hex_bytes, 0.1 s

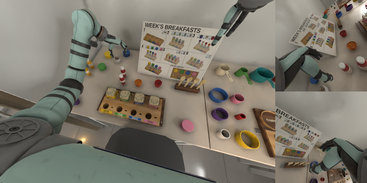R 258 178 294, 0 100 0, 75 0 66, 63, tips 12 1 105, 18 77 106, 3 77 105. L -122 356 450, 1 100 -1, -94 1 -35, 63, tips 13 -2 104, 18 -77 105, 4 -77 105. Base. Head 13 52. Camera 1323, -3 87 48, 100 4 0

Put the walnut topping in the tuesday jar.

8008008008008008003858008008008008008008008008006D47E986E7F87FC714396800800800800800800800800800800800800800800
